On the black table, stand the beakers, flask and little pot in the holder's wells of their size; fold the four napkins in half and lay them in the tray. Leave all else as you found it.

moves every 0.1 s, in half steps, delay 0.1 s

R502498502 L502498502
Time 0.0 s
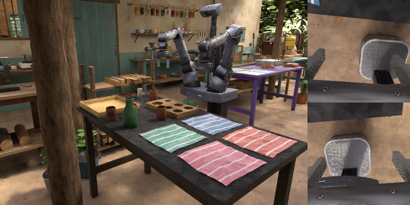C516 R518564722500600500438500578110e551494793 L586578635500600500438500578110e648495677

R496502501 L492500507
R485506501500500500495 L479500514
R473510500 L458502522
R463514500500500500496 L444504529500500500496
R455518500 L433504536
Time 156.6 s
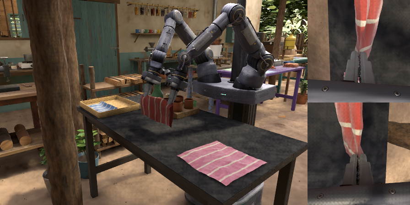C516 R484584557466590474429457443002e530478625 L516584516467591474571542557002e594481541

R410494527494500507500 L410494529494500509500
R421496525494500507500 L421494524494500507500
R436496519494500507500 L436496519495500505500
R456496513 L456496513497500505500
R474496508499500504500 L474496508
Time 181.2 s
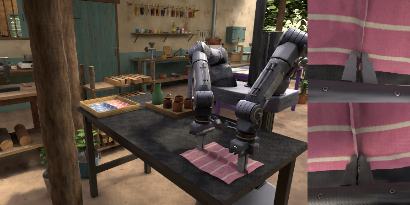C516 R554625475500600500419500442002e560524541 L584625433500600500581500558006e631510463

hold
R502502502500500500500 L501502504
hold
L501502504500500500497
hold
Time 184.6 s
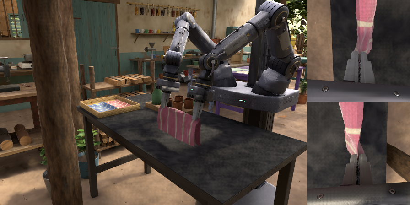C516 R508585507477596482424471442002e544484578 L540585466477596482576529558002e617484490

R424492557491498512500 L428492556491500512500
R422492556491498512500 L426492557491500512500
R424492555489500512500e476502552 L426492557491498512500
R426492555491500512500 L426490557491498512500
R427492553491498512500 L430492556491500512500
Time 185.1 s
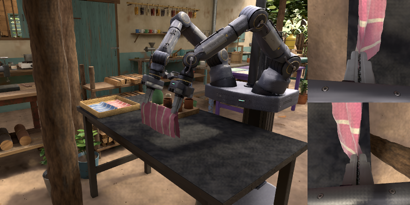C516 R487583522467591474428458444002e539483592 L519583481467591474571542556002e605487503

R439492546492498510500 L441492546491500512500
R451492538494500509500 L453494537494500509500
R466494525496500507500 L467494528496500507500
R478496516497500505500 L478496518497498505500
R492496507
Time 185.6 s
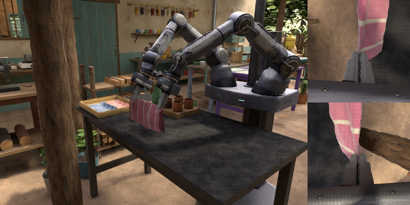C516 R475582531461587469432450446002e536484600 L507582490461587469568550554002e598491513

R500496502 L500498502
hold
L504498501
hold
hold
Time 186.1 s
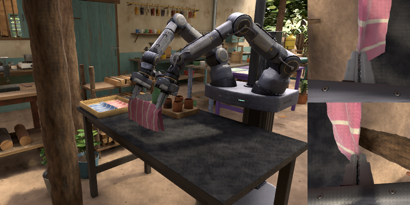C516 R474582531461586469432450446002e536484600 L506582491461586469568550554002e598491513

R504498499 L504498499
R507498497 L507498497
hold
hold
hold
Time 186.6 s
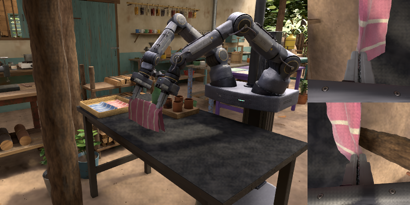C516 R475582531461586469432450446002e536484600 L507582490461587469568550554002e598491513

R502498498
hold
L502498498 B500495500
B500486500
B500475500
B499464500
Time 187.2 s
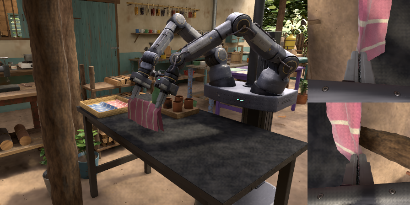C516 R472582534460586469432450446002e532484604 L504582494461587469567550554002e594491517

B499455500
B499447500
B499441501
B499436501
B499433500
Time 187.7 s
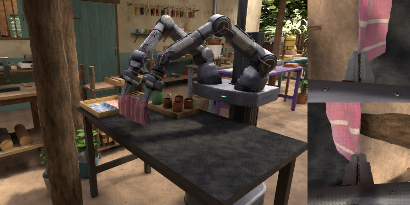C516 R453582557461586469432450446002e514484627 L486582517461586469567550554002e576491540

B499433500
B499433500
B499436500
B499440500
B499447500
